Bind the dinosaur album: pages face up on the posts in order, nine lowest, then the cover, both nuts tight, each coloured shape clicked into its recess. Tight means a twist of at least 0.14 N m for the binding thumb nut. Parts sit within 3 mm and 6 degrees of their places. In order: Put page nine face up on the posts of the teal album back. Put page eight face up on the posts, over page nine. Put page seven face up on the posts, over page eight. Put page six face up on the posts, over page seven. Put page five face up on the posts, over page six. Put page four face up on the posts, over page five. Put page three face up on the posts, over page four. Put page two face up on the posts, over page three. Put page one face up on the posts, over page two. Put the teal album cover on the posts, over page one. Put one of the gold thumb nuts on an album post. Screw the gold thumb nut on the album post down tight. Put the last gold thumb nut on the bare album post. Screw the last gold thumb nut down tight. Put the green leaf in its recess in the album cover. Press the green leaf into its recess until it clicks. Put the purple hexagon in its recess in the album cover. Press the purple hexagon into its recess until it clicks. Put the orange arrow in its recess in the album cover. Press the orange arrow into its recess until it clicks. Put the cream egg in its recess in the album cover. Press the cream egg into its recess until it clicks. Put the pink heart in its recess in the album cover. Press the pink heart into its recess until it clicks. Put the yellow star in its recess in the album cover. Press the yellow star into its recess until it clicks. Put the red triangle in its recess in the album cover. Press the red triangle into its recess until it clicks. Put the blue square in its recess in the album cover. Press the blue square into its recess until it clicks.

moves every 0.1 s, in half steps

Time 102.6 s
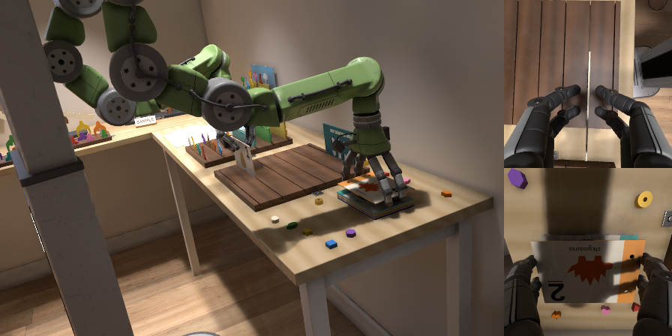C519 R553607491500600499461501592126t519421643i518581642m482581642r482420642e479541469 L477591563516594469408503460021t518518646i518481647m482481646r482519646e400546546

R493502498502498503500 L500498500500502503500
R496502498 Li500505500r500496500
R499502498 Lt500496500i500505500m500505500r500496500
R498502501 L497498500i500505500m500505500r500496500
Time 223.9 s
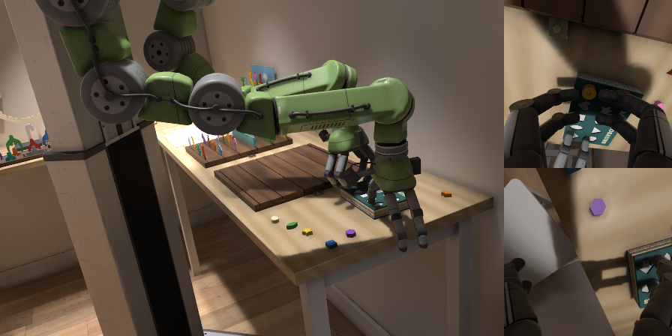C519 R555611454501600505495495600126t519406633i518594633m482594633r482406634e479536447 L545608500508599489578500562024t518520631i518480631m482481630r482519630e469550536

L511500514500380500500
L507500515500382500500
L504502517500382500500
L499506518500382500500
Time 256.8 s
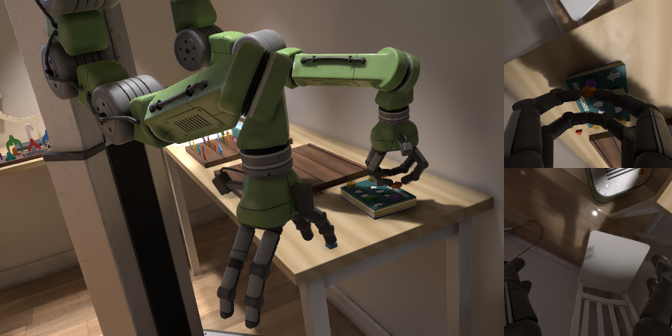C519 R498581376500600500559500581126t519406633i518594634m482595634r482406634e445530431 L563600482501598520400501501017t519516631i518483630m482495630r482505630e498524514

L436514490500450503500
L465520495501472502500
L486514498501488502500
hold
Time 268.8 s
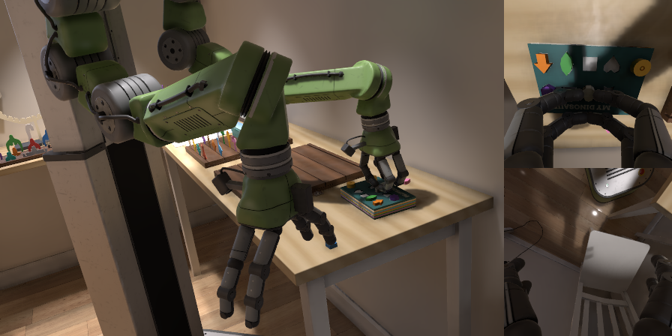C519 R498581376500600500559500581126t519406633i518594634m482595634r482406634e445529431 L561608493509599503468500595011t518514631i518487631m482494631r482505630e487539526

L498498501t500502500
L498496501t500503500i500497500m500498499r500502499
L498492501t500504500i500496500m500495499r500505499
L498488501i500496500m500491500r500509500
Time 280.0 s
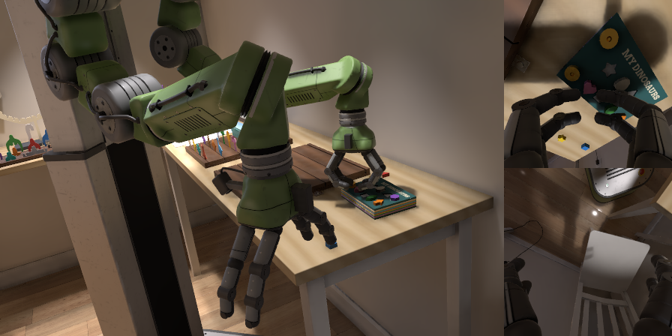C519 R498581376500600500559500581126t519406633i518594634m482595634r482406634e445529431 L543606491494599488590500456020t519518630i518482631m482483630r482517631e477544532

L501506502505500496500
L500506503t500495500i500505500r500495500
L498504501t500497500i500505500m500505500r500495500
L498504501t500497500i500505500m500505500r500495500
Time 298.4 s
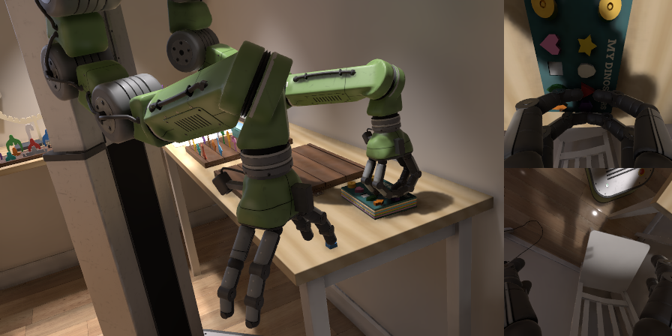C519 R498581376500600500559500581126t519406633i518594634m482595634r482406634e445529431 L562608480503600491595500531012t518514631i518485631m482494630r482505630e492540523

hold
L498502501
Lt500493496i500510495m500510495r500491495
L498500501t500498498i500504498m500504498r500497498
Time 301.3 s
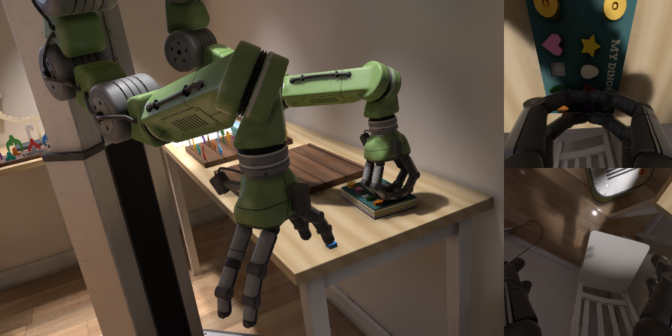C519 R497581376500600500559500581126t519406633i518594634m482595634r482406634e445529431 L561609480505599491595498531000t518506628i518494628m482494632r482507632e492540523

L494516505t500508503i500492503m500493499r500507499
L497498505t500515503i500485503m500488499r500512499
L497476502t500517503i500482503m500489499r500511499
L492458496t500515503i500484502
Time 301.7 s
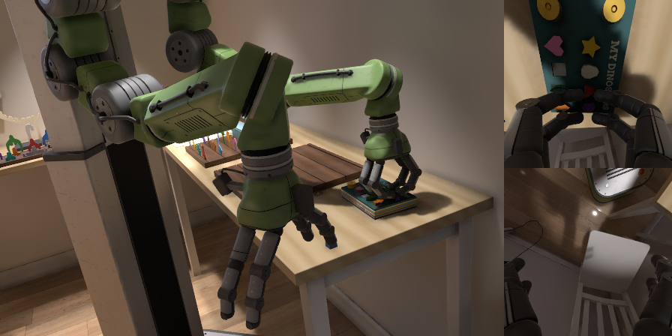C519 R498582376500600500559500581126t519406633i518594634m482595634r482406634e445529431 L561607480503600491595500531019t518518631i518483631m482485631r482515631e491540523

L465460472497498500500t500503500i500496500
L436474446500496500500t500496499i500503499
L421488430500494500500
L420496426498494501500
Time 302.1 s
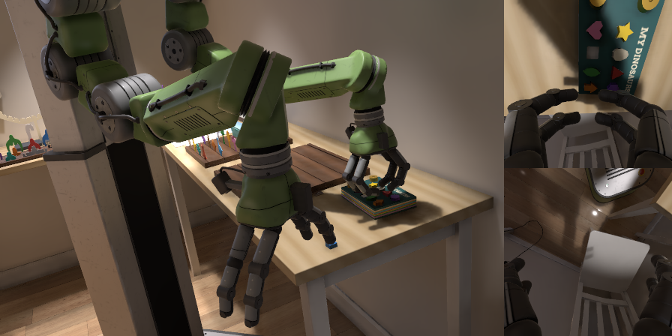C519 R498581376500600500559500581126t519406633i518594634m482595634r482406634e445529431 L550601470504599491594499534024t518520631i518480631m482482631r482518630e486538522

L420500426498496501500i500502500
L419500424498496501500
L417500425498494501500
L420502428498494501500
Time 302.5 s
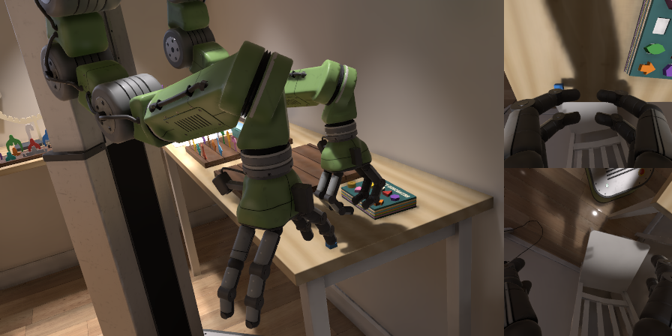C519 R498581376500600500559500581126t519406633i518594634m482595634r482406634e445529431 L533601454505599491593499537021t518518631i518482631m482482631r482518630e481538519

L438518445
L461534464498498501500
L482542484
L495536497
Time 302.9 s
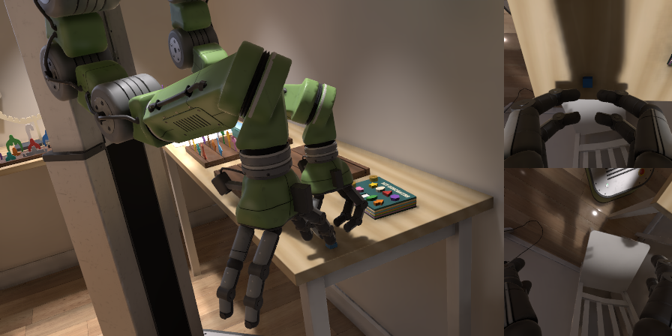C519 R498581376500600500559500581126t519406633i518594634m482595634r482406634e445529431 L523607445504599491592499539021t518518631i518482631m482482631r482518630e479539515

L500522503
hold
hold
L498500504500500500500
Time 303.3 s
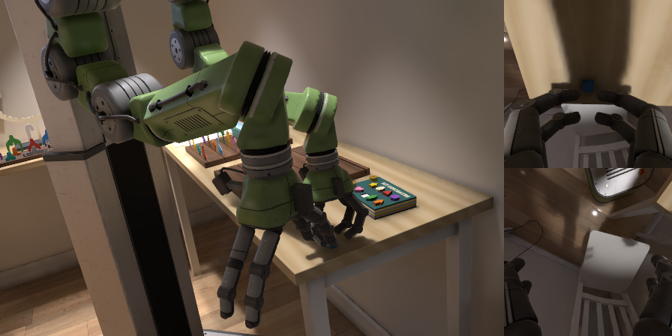C519 R498581376500600500559500581126t519406633i518594634m482595634r482406634e445529431 L523610445504599491592500539021t518518631i518482631m482482631r482518630e479540515

hold
hold
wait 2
L498514501
L498528501500498500500
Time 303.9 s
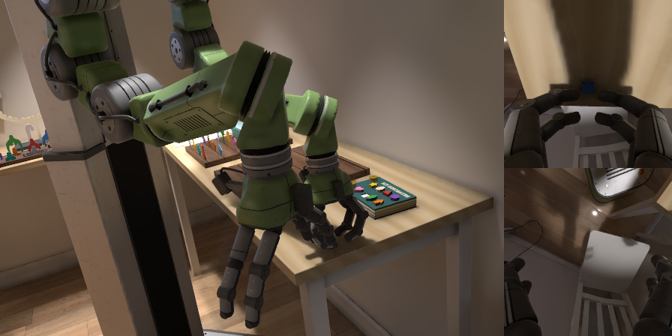C519 R498581376500600500559500581126t519406633i518594634m482595634r482406634e445529431 L523613445504600491592500539021t518518631i518482631m482482631r482518630e480540515

L498522501
hold
hold
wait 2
L500500503t500498500i500503500m500503500r500497500
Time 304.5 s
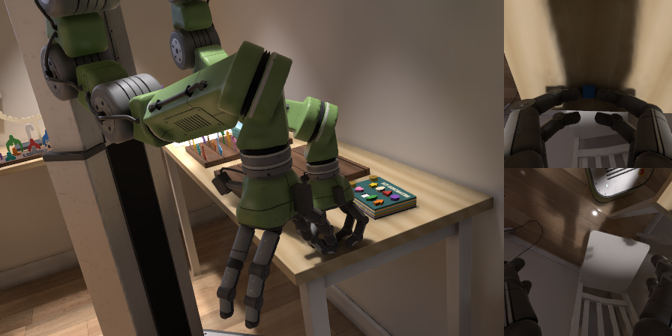C519 R498581376500600500559500581126t519406633i518594634m482595634r482406634e445529431 L523614445504600491592500540021t518518631i518482631m482482631r482518630e480541515

L500502503t500495500i500505500m500505500r500495500
Lm500505500
Lt500496500i500505500m500505500r500495500
L498498501t500502500i500501500m500505500r500495500
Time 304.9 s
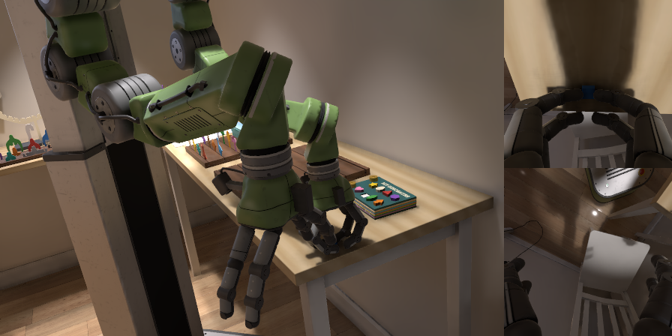C519 R498581376500600500559500581126t519406633i518594634m482595634r482406634e445529431 L523615445504600491592500540013t518514631i518486631m482487631r482513631e480541515

Lm500505500r500495500
Li500500499m500505500r500495500
Lm500505500r500495500
Lm500505500r500495500
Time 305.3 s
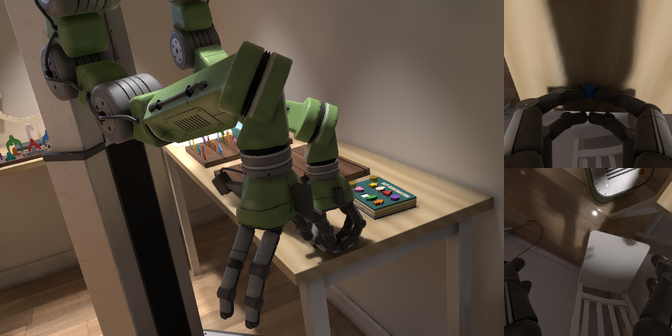C519 R498581376500600500559500581126t519406633i518594634m482595634r482406634e445529431 L523615445504600491592500540015t518517631i518486630m482493631r482507631e480541515

Lt500496499i500505498m500504498r500496498
L498496501t500496500i500502500m500503499r500498499
Lt500493500i500504500r500497499
L500496503t500497499i500503499m500505498r500496498
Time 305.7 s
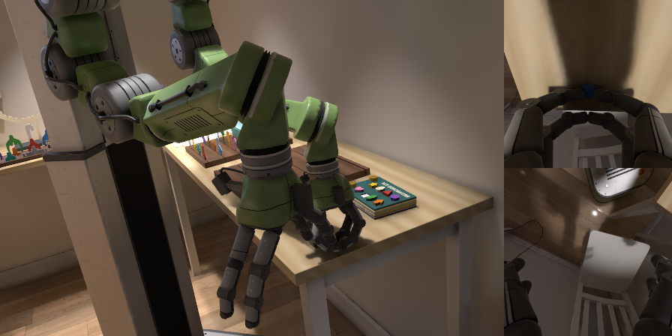C519 R498581376500600500559500581126t519406633i518594634m482595634r482406634e445529431 L523614445504599491592500540011t518513631i518486631m482494631r482507631e480541515

L500494503t500496498i500507496m500507496r500493496
L500490503t500496497i500508495m500508495r500492495
L498470501t500494496i500510494m500510494r500490494
L501452507t500493496i500511494m500511494r500489494
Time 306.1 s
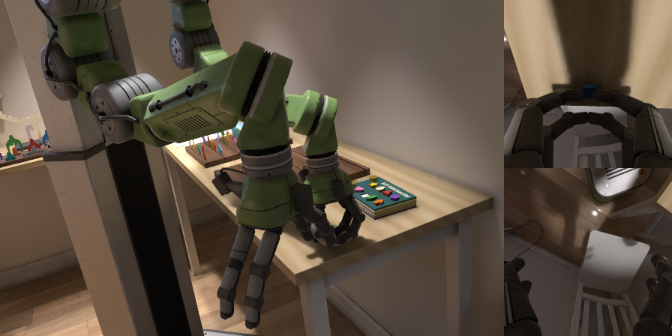C519 R498581376500600500559500581126t519406633i518594634m482595634r482406634e445529431 L523610445504599491592500540011t518514631i518487631m482495631r482506630e480540515

L514440527500502500500
L531442552t500492495i500512493m500512493r500488493
L549464574500504500500
L560488591501506502500t500491494i500514492m500514491r500486491
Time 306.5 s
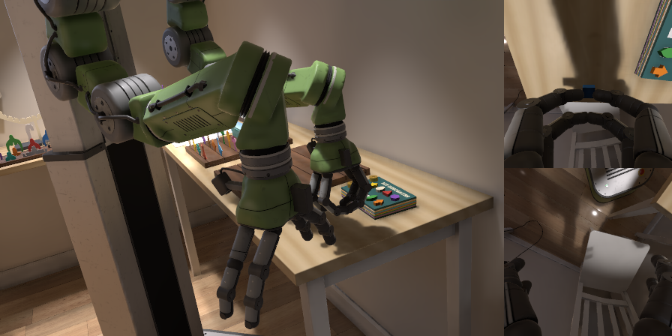C519 R498581376500600500559500581126t519406633i518594634m482595634r482406634e445529431 L530601454504599490592500538011t518514631i518487631m482495631r482506631e479538521

L563500598501508502500
L563500598500508500500
L562500597502506499500
L556500589502506499500
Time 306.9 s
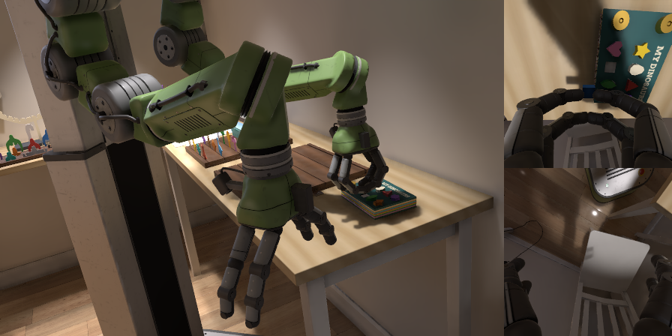C519 R498581376500600500559500581126t519406633i518594634m482595634r482406634e445529431 L545601477503599490594501533011t518514631i518487631m482495631r482506631e479539527

L540510563
L523518535
L510514515
L501508504
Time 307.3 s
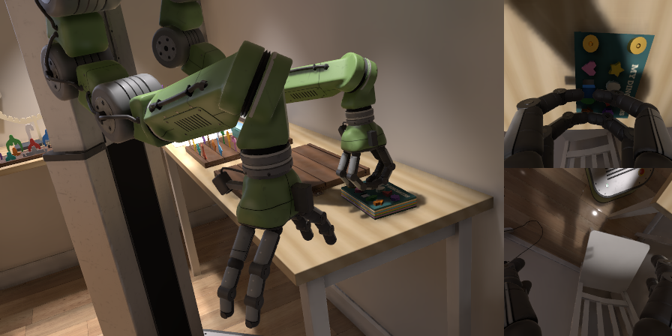C519 R498581376500600500559500581126t519406633i518594634m482595634r482406634e445529431 L549603484503599490595501532011t518514631i518487631m482495631r482506631e481540529

hold
hold
hold
L498510501500502500500
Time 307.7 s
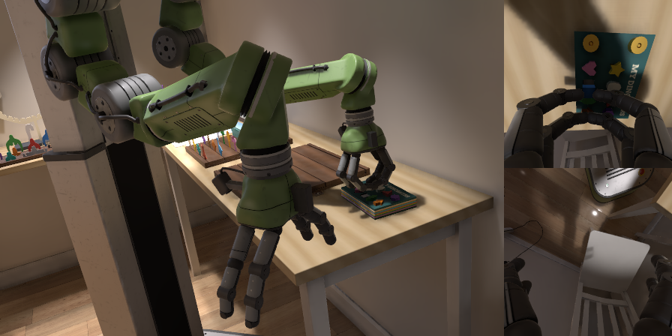C519 R498581376500600500559500581126t519406633i518594634m482595634r482406634e445529431 L549604484503600491595500532011t518514631i518487631m482495631r482506631e481540529

L497522500500504500500
L497522500
L498516501
hold
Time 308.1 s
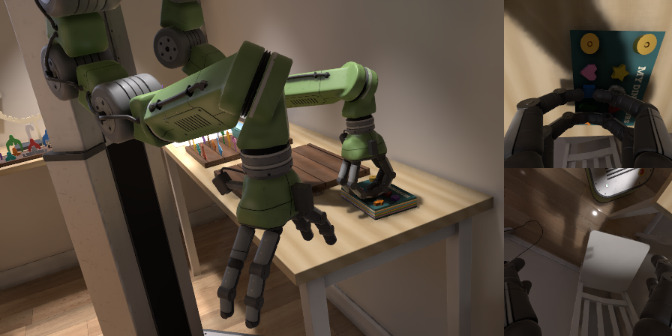C519 R498581376500600500559500581126t519406633i518594634m482595634r482406634e445529431 L549608484503600491595500530011t518514631i518487631m482495631r482506631e481541528

L498502501
L498502501
hold
Lt500493496i500511495m500511494r500489494
L498500501t500498499i500504498m500504498r500496498
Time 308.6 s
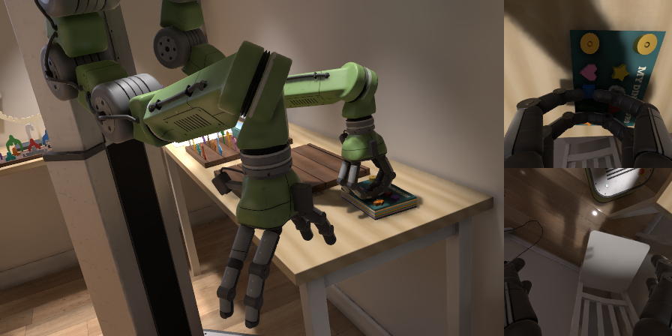C519 R498581376500600500559500581126t519406633i518594634m482595634r482406634e445529431 L549608484503600491595500530011t518513631i518487631m482495631r482506631e481541528

Lt500501500i500499500m500499500r500501500
L498498501t500502500
L498496501t500503500i500498500m500498500r500502500
L500492503t500503500i500496500m500496499r500504499
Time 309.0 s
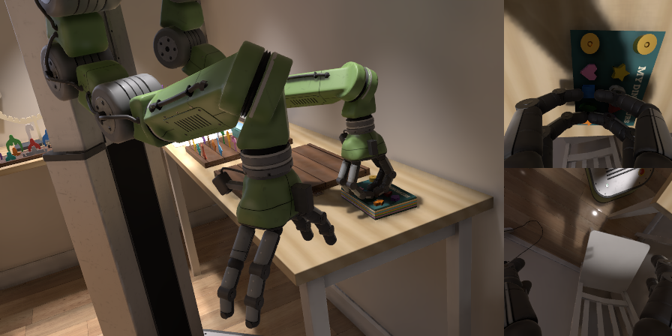C519 R498581376500600500559500581126t519406633i518594634m482595634r482406634e445529431 L549608484503600491595500530014t518515631i518486631m482493631r482508631e481541528

L500488503499500498500t500503500i500495500m500490500r500509500
L498488501496500498500t500501500i500498500m500491500r500508500
L498490501492500496500r500506500
Lt500499500i500501500
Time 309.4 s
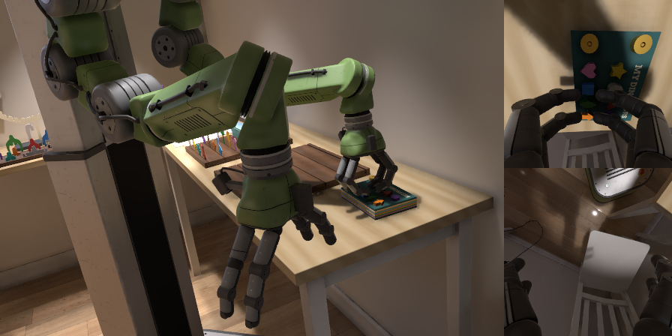C519 R498581376500600500559500581126t519406633i518594634m482595634r482406634e445529431 L549606484505599487595500530019t518517631i518483631m482484631r482516631e479541529

Li500501500
hold
hold
L499502498504500502500t500495500i500505500m500506499r500495500
L499506498507500502500
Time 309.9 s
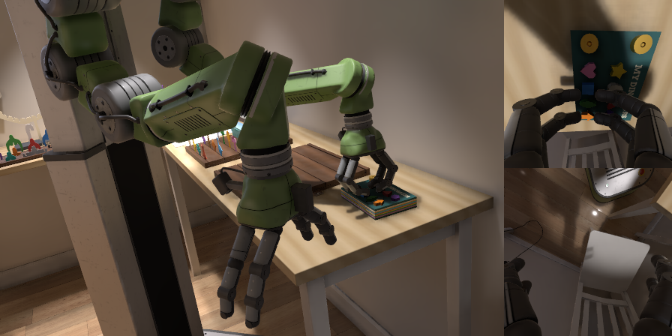C519 R498581376500600500559500581126t519406633i518594634m482595634r482406634e445529431 L549606484504599488595500530016t518516631i518484631m482484631r482516631e480541529

L499506498505500503500t500495500i500505500r500495500
L497506500t500496500i500505500m500505500r500495500
L498504501t500497500i500505500m500505500r500495500
L497506502t500497500i500505500m500505500r500495500
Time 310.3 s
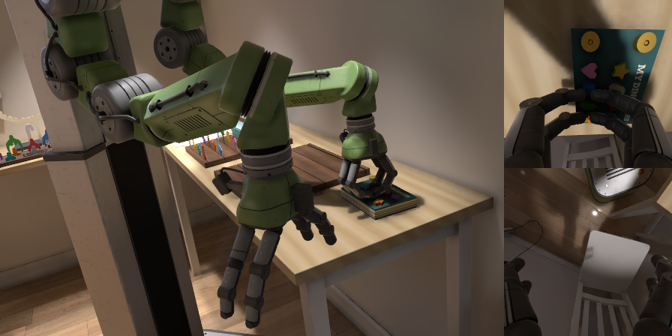C519 R498581376500600500559500581126t519406633i518594634m482595634r482406634e445529431 L549607484502600490595501530004t518510631i518490631m482491631r482510631e481541528

L497512502t500496500i500505500m500505500r500495500
L497520502t500496500i500504500r500496500
L495530504t500497501
L491536505t500498499i500506498m500507496r500493496
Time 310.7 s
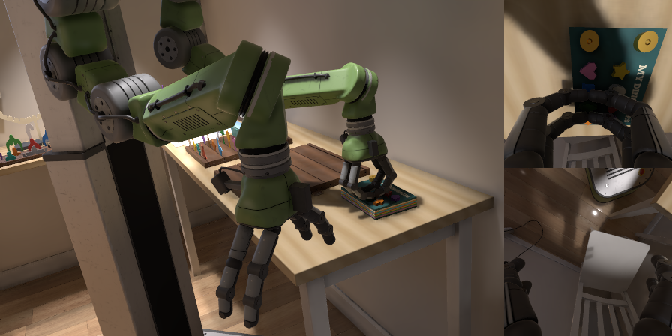C519 R497581376500600500559500581126t519406633i518594634m482595634r482406634e445529431 L550608483503599491595500530000t518506629i518493629m482494632r482507632e481541528

L491538505t500491493i500518489m500519485r500481485
Lt500484488i500527480m500528474r500472474
Lt500482488i500528479m500530472r500470472
Lt500483489m500529474r500471474
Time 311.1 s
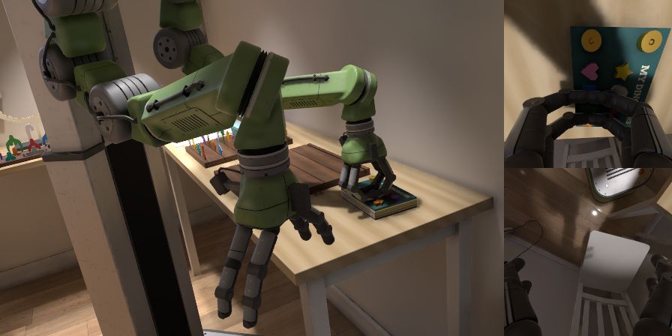C519 R497581376500600500559500581126t519406633i518594634m482595634r482406634e445529431 L549609483504600491595499530000t518505626i518494626m482495629r482505629e481542528

L495528507t500484490i500528481m500528475r500471475
L497514505t500493497i500518492m500518487r500481487
L499494506t500512508i500492508m500491504r500508504
L498468507t500527511i500470512m500469509r500530509
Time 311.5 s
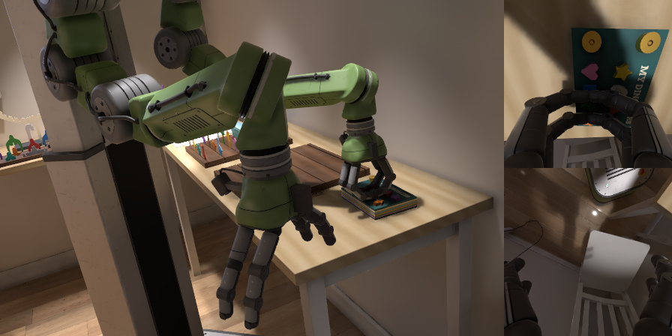C519 R498581376500600500559500581126t519406633i518594634m482595634r482406634e445529431 L549608484502600491595501530000t518509630i518494630m482493631r482507631e481541528

L493442513t500528511i500467511m500467509r500532509
L473422537t500523506
L455416559
L457430555t500505500
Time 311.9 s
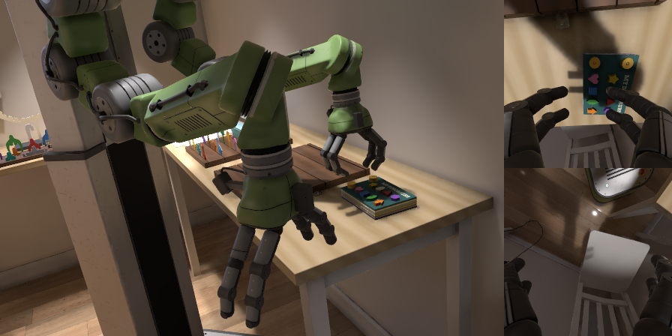C519 R498581376500600500559500581126t519406633i518594634m482595634r482406634e445529431 L543592492503599490595500530058t518537639i518463639m482463639r482537639e474537533

L470452539
L486476521
L496492508
hold
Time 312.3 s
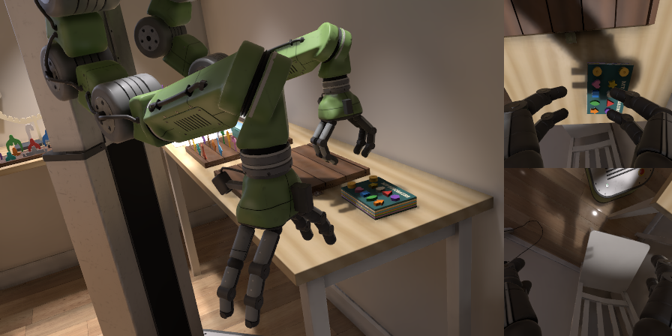C519 R498581376500600500559500581126t519406633i518594634m482595634r482406634e445529431 L540587496503599490595500530059t518538639i518463639m482462639r482537639e470535535

hold
hold
hold
hold
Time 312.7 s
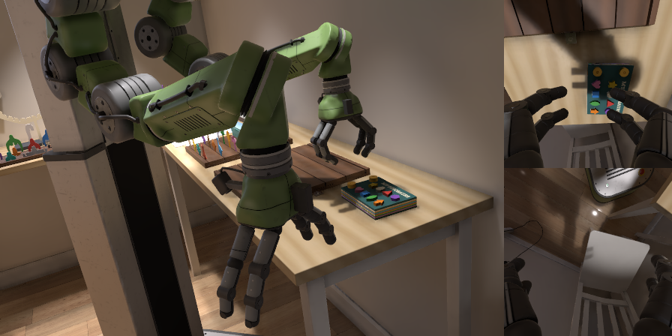C519 R498581376500600500559500581126t519406633i518594634m482595634r482406634e445529431 L540587496503599490595500530059t518538639i518463639m482462639r482537639e470535535

L483500488
L463500473
L438500457
L424498446
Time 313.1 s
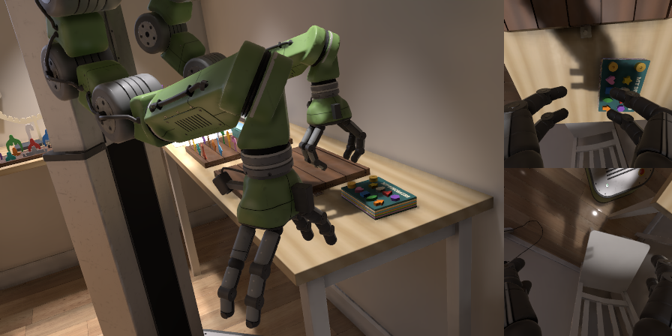C519 R498581376500600500559500581126t519406633i518594634m482595634r482406634e445529431 L531587489503600491595500530059t518538639i518463639m482462639r482537639e466534537

L415500442
L419500444
L438500455e493504511
L458500470
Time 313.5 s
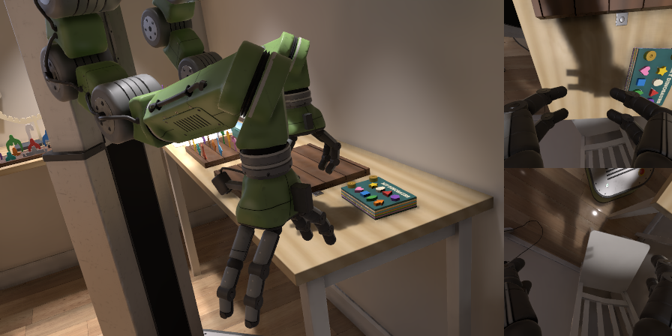C519 R498581376500600500559500581126t519406633i518594634m482595634r482406634e445529431 L516588478503600491595500530059t518538639i518463639m482462639r482537639e463534540

L478500485
L492498496
hold
hold
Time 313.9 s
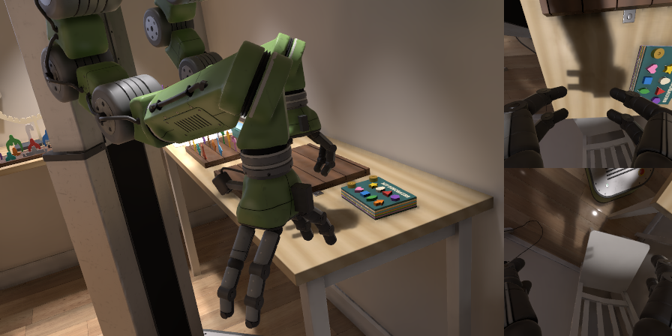C519 R498581376500600500559500581126t519406633i518594634m482595634r482406634e445529431 L515587476503600490595500530059t518538639i518463639m482462639r482537639e463534540

hold
hold
hold
hold
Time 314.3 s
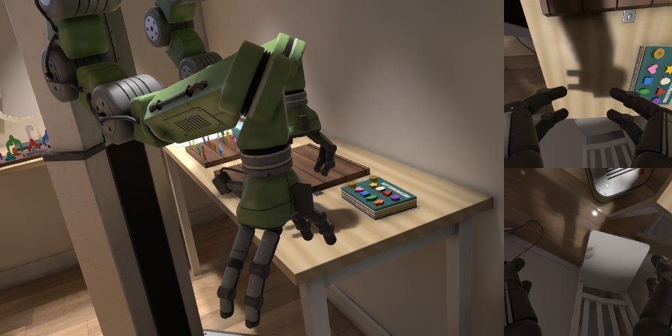C519 R498581376500600500559500581126t519406633i518594634m482595634r482406634e445529431 L515587477503600490595500530059t518538639i518463639m482462639r482537639e463534540

hold
hold
hold
hold
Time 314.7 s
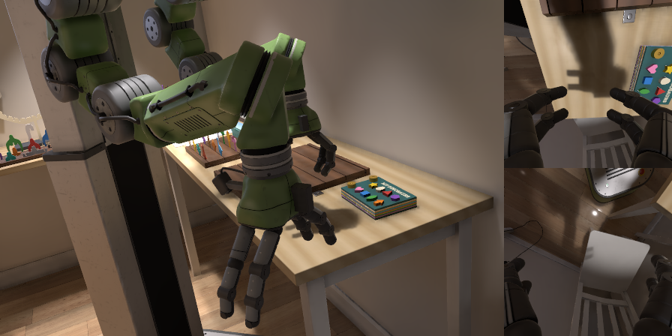C519 R498581376500600500559500581126t519406633i518594634m482595634r482406634e445529431 L515587477503600490595501530059t518538639i518463639m482462639r482537639e463534540

done
